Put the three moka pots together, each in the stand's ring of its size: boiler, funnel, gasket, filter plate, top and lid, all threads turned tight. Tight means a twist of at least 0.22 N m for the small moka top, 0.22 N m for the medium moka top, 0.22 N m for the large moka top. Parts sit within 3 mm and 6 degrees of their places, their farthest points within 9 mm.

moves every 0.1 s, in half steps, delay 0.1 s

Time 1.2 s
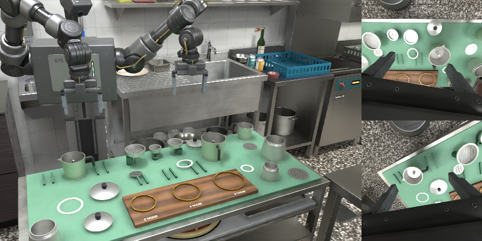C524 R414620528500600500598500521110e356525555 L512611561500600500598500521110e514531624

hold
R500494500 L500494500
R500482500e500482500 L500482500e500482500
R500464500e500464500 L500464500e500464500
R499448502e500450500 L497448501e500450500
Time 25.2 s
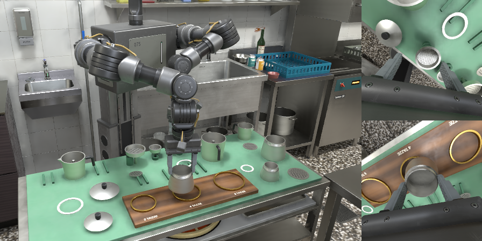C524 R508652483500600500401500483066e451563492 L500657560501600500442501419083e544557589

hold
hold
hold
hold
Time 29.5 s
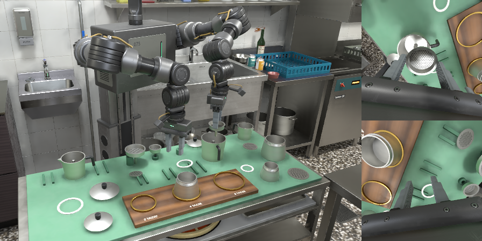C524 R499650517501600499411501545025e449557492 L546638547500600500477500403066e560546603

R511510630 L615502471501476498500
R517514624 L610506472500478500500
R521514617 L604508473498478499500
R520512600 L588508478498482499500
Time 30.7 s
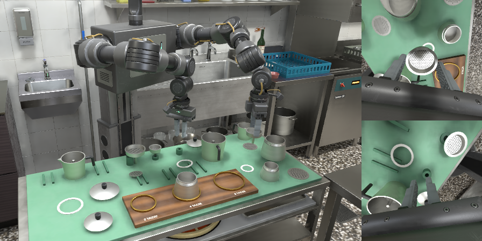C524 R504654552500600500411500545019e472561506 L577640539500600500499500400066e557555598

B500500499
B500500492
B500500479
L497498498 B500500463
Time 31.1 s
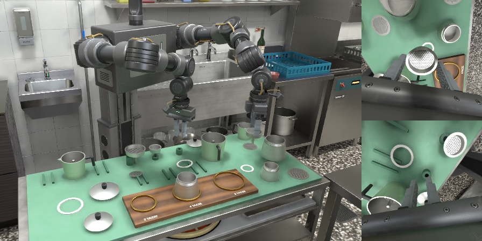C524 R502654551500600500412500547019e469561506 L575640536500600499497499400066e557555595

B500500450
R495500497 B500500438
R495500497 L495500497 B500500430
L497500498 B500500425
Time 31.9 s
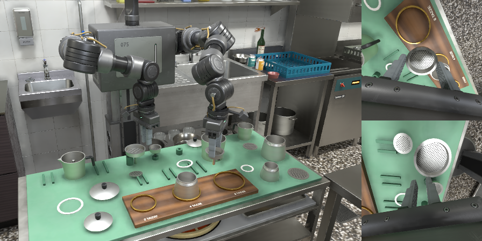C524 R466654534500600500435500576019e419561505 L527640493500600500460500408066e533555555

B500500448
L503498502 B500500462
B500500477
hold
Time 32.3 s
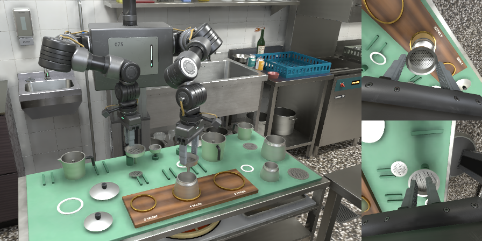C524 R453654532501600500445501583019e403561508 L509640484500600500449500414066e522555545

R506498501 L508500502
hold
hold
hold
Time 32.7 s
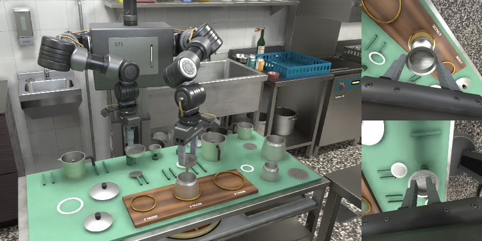C524 R454654532500600500445500584019e403561509 L510640484500600500449499414066e523555545

hold
L498512499
L500526500
L502548501
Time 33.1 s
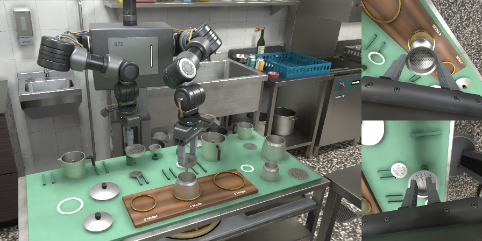C524 R454654532500600500445500584019e403561509 L510642484500600500449500414066e523556545

L501562498
L499564497
L498556499
L500542500
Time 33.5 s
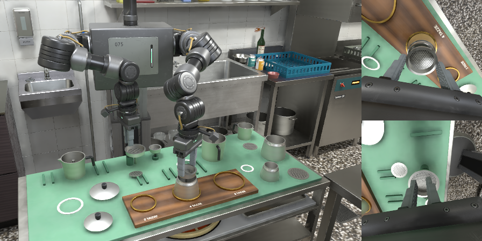C524 R454654532500600500445500584019e403561509 L510654484500600500449500414066e522564543

L500528500
L500516500
L500508500500500500513e496516500
hold
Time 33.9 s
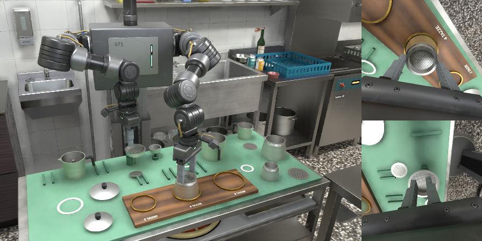C524 R454654532500600500445500584019e403561509 L510658484500600500449500414068e522568543

hold
hold
R503500502 L501498503
R516500505500504500500e518490506 L507490504500498500500
R537502508499510497500e537480512 L517480507500496500490
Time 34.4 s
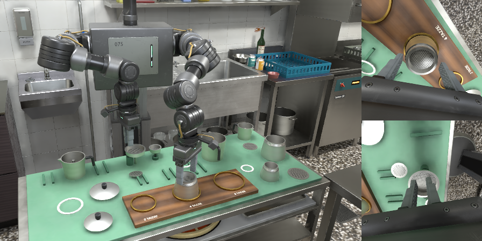C524 R454654532500600500445500584019e405561509 L510658484500600500449500414079e523568543

R571506514499518495500e563488519 L544470517500492500500
R599510521498526492500 L570466530500490500500
R617516525498532492500 L599472540500488500500
R624520527500534493500 L611484547500486500500
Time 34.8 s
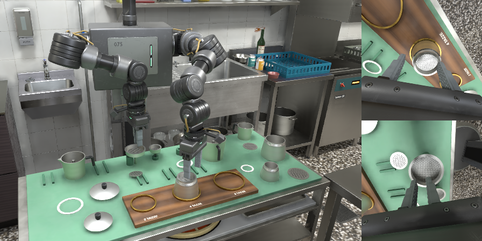C524 R468655535504600499457503590019e419561513 L519652488500600500454500411069e536562547

R625526525501534491500 L618492549500486500500
R622532526499534490500e594540546 L618496549502486501500
R616538524499532490500e589542550 L618502549502486501500
R607540524499530490500e578542549 L619504550500486500500
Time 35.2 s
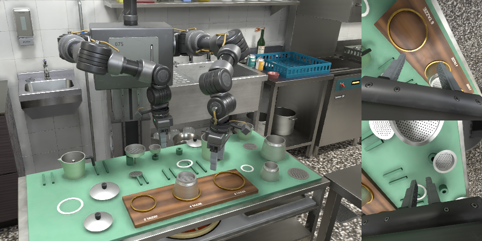C524 R492661540508600497479505598019e437569522 L542651497500600500462500407069e556560555

R583534517501524491500 L619508550500486500500
R554526511500518493500 L617512550500486500500
R526514504 L615518549501486498500
L612520546501486498500
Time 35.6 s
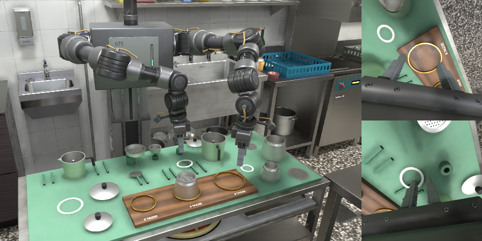C524 R507667543512599496494505600019e446575528 L565653507499600500471500404069e571561566

L611522545500488500500
R498500499 L605520543500488500500
L584518536500490500500
L556512524
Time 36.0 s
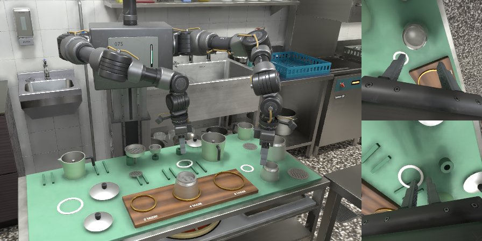C524 R508667543513599496494505600019e446575528 L586657515500600500479500402069e579565573

L524506510501496498500
hold
hold
hold
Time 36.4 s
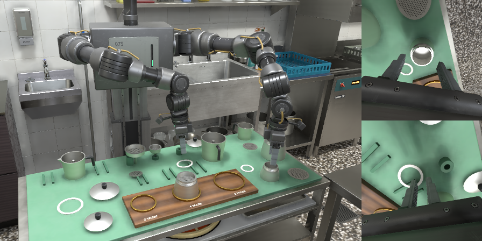C524 R508667543513599496494505600019e446575528 L591658518500600500482500402069e580565574

hold
R502514501 L502510501
R503530499498502499500 L502522501499502502500
R505546499496502500500 L500536500
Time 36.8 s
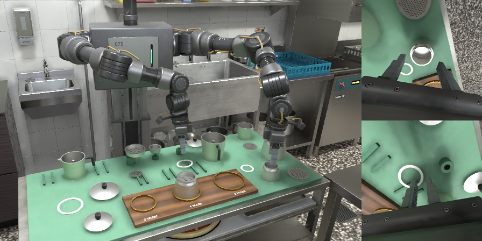C524 R508669543513599495494505600019e446577528 L591659518500600500482500402069e580567574

R506550497 L500542500
R505540499 L500534500
R501522498 L502520501e504522500
R500508500 L500506500498500499500
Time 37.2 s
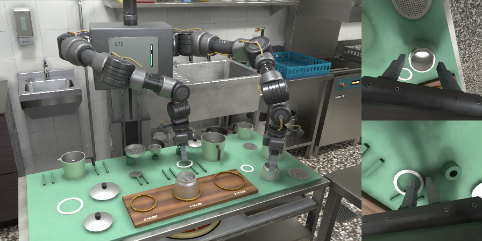C524 R509677543513599494495507600019e448582530 L592666518499600500481500402069e580571573

hold
hold
R500500500500500500487 L498500499500500500472
hold
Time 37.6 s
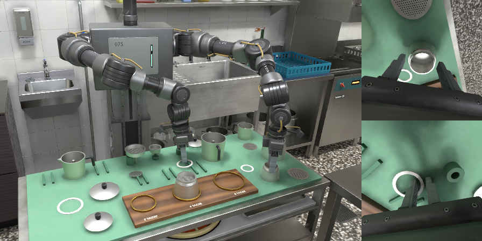C524 R509678543513599493495507600019e448583530 L591667518500600499481499402069e580572574

hold
hold
hold
R500500500500500500497
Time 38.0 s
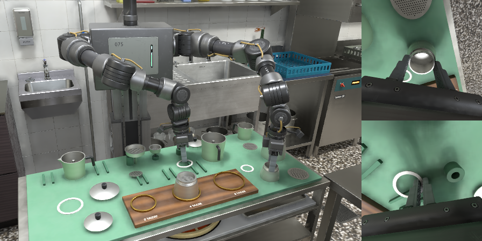C524 R509678543513599494495507600007e448583530 L591667518500600500481499402052e580572574

R500498500 L500498500
R499490502 L500488500
R497478498 L497476501
R488458488 L487452495500502500500
R476442474501500503500 L470434487500506500500
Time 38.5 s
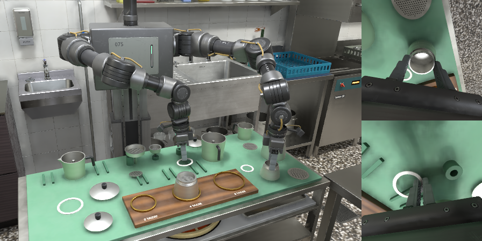C524 R508674542513599493495507600007e447580529 L591663517500600500481500402052e580570574

R459440452502500504500 L445428475500508500500
R444448434502500504500 L423436466501508498500
R432464418502500504500 L407450457501508498500
R427476411504500505500 L399460452500508500500
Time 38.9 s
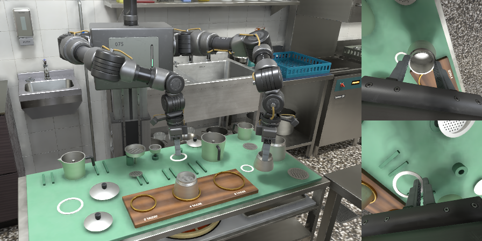C524 R499664531511599495495506600007e437572521 L578651512500600500476500403052e576562570

R425484407503500506500 L397468451500508500500
R426488410 L397470451500508500500
R425490411501500505500 L394474451500508500500
R424492409 L391476452499508502500e426484452
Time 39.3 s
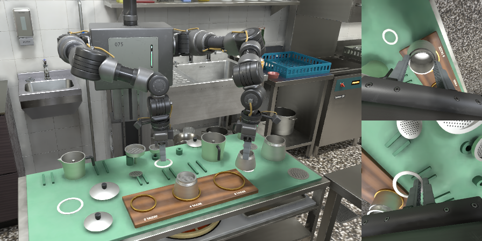C524 R485661513507600496495504600007e423570514 L558645502500600500470500404052e564559561

R426496410502500504500 L391482452500508500500
R426500410501500505500e452488483 L395484449500508500500
R426502410501500505500e459492487 L395490449500508500500
R427504408501500505500e460494488 L395492449499508502500
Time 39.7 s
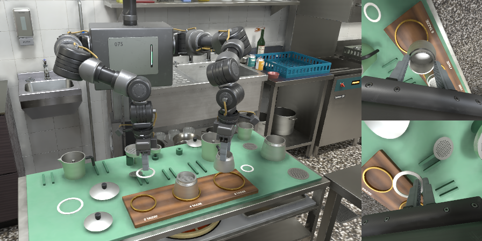C524 R470661495504600498494502600007e413568510 L537642492500600500465500406052e547558551

R426508410e464500490 L398496453500506500500
R426508410502500504500 L404494457500506500500
R428510413501500505500 L426496468500506500500
R436510420 L450496478
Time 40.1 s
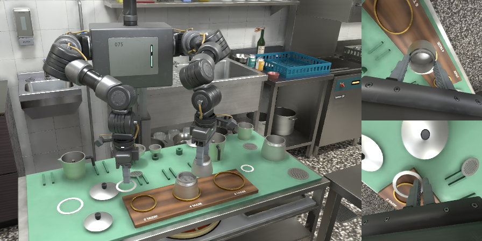C524 R456663478502600500494500600007e407568509 L519641484500600500461500408052e527561545

R451508441500500504500 L478500489
R470506461 L495500497
R487502483
hold
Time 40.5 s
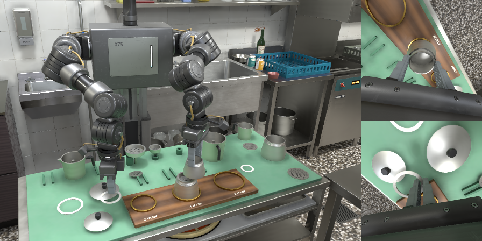C524 R449664468500600500494500600007e407571509 L516641482500600500461500408052e522562544

R500500500
R498500499
hold
B500500495
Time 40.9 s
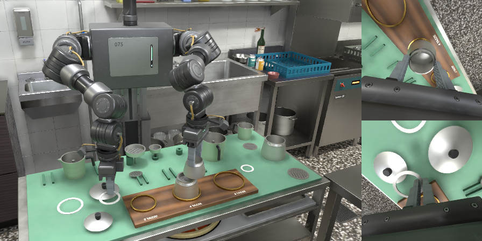C524 R448664468500600500494500600007e407571509 L516641482500600500461500408052e522562544

B500500482
B500500463
R493500500 L494498499 B500500447
R489500498501502498500 L489498498 B500500438
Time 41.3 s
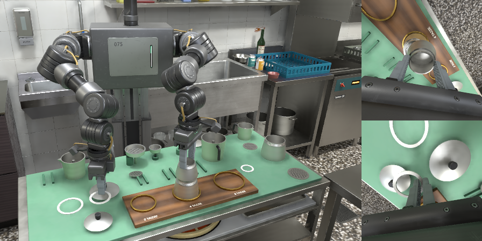C524 R434664469499600500503500600007e396571512 L503641476499600500453499412052e514562537

B500500437
B500500445
B500500461
R508498502 B500500481
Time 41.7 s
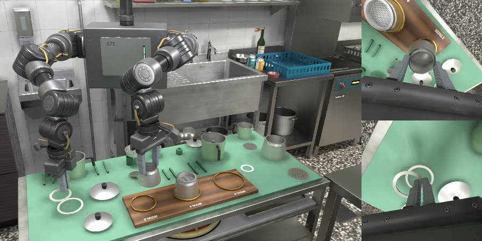C524 R406664472500600500520500598007e377571521 L475641469500600500439500420052e497562527

R508498502
R509500501 L507500500
L504500500
hold
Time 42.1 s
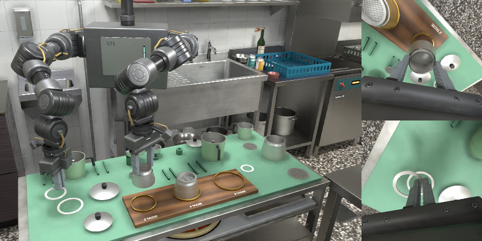C524 R407664472500600500521500598007e377571521 L476641468500600500439500421052e496562527

hold
hold
hold
hold
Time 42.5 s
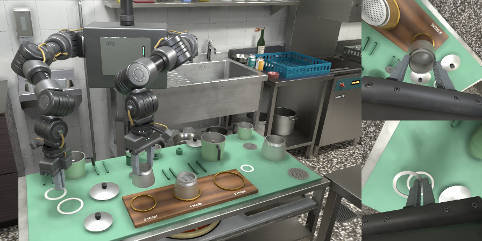C524 R406664472500600500521500598007e377571521 L475641469500600500439500421052e496562527

R506494501500490500500 L500512500500514500500
R512488503500476500500 L498528499500528500500
R522476506500452500500 L497554498500536500500
R531468507500434500500 L496570495500536500500
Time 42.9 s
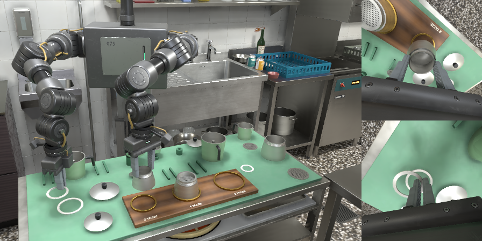C524 R408662473500600500506500600007e378569521 L475646468500600500428500430052e496564526

R539460509500420500500 L498578496500536500500
R543460509500416500500 L499572497498536499500
R542462508500416500500e531464507 L500554500498536499500
R540464507500422500500e529476506 L499536502500536500500
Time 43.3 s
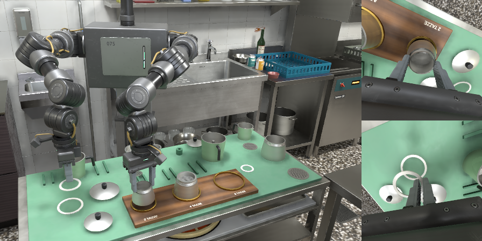C524 R416655474500600500453500588007e383561523 L475660468500600500413500450052e494573526

R530472508500438500500e517490503 L500518500499536502500
R522482506500460500500e512492503 L500510500499536502500e505508499
R510492503500480500500e506496501 L500504500500536500500
L500506500501534498512
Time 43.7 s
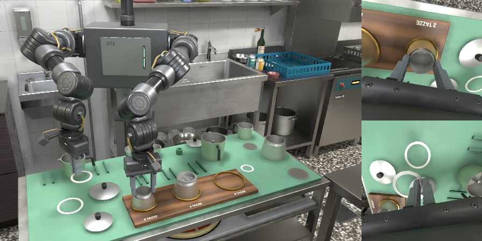C524 R421651475500600500428500569007e387559523 L475663468500600500404500472052e494575526

L500506500500522500500
hold
hold
hold
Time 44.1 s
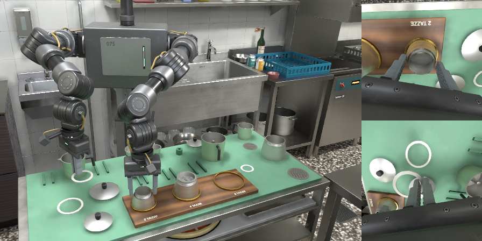C524 R421651475500600500427500569007e386559523 L475664468500600500402500482064e494575526

L502490501
L503480502500496500500
L518462506500490500500e530474497
L540452512500482500534
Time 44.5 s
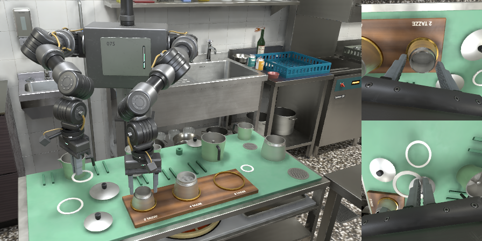C524 R421651475500600500427500569007e386559523 L476660468500600500402500479064e496572526

L568450519500474500500
L591460526500468500500
L604472532500466500500
L611480533500466500500
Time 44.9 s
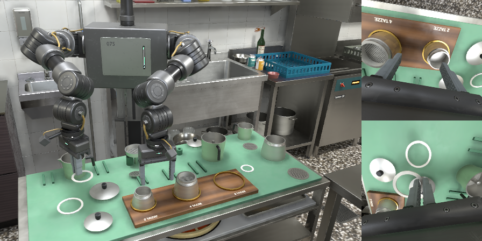C524 R421651475500600500427500569007e386559523 L491652472500600499408500461098e517564526

L611488533500466500500
L611492533502466501500
L611494533502466501500
L612496534501468498500
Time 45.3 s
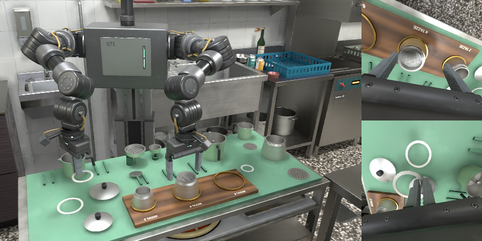C524 R421651475500600500427500569007e386559523 L513650479500600500419499441098e539562531

L611500533501468498500
L608504534500468500500
L606506533500468500500
L597508529500472500500e564500538
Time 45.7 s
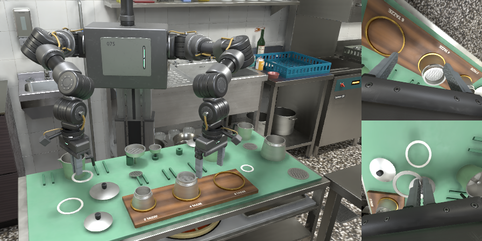C524 R421651475500600500427500569007e386559523 L534651485500600499434499425098e556563539

L575506523502478501500
L549504515500486500500
L522500506500492500500
L506500501
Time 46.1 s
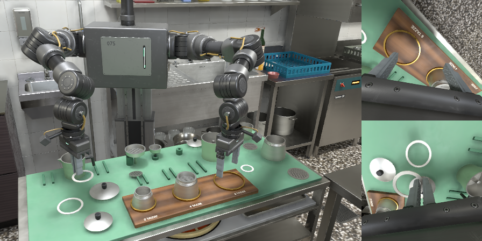C524 R421651475500600500427500569007e386559523 L545652488500600500443499418098e563563544

hold
hold
hold
B500500503
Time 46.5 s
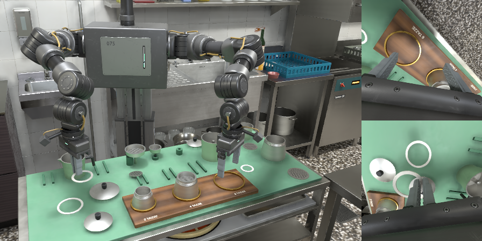C524 R421651475500600500427500569007e386559523 L545652488500600500443500418098e563563544

B500500513
B500500529
R504500500 L505500503 B500500544
R508498502500498500500 B500500557
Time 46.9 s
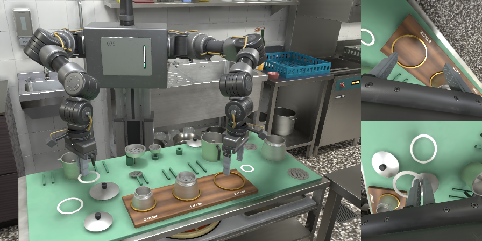C524 R432651474500600500423500563007e395559519 L555652496500600500449500414098e569563552

R508498502 B500500566
L503500502 B500500573
R500500500 L501498503 B500500575
R499500502 B500500575
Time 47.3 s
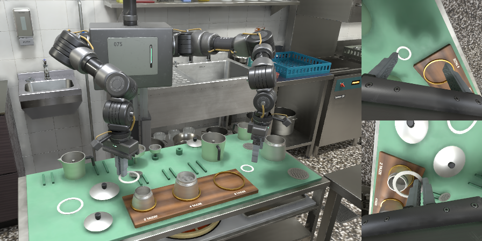C524 R466651475500600500411500546007e419559512 L582652522500600500468500405098e584563580

B500500572
B500500565
B500500555
R497500498 L497498498 B500500543
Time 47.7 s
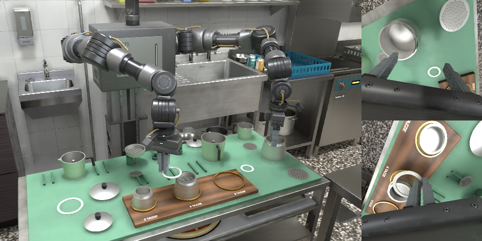C524 R496651483500600500404500528007e444559510 L601652551500600500486499401098e592563609

B500500529
R493500496 L494498494 B500500514
R493500496
L496500495
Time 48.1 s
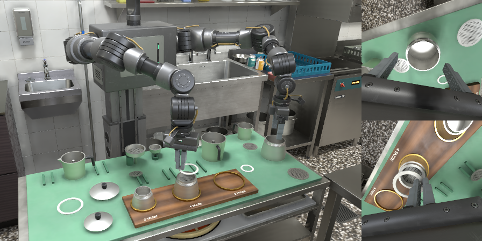C524 R504651486500600500403500522007e450559510 L605652560500600499492499400098e593563616

hold
hold
hold
R499508502 L502510501
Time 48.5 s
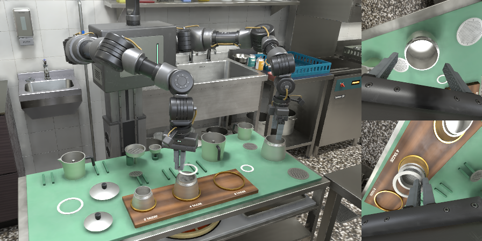C524 R504651486500600500403500523007e450559510 L605652559500600500492500400098e593563616

R497518501 L500522500
R496530500 L500536500
R497534498 L501542498
R498526499 L503536499
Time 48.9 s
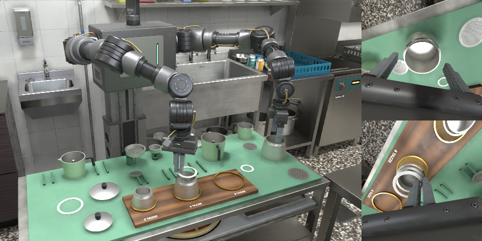C524 R503655486500600500403500523007e450562510 L605658559500600500492500400098e593567615

R500516500 L500522500
hold
hold
hold
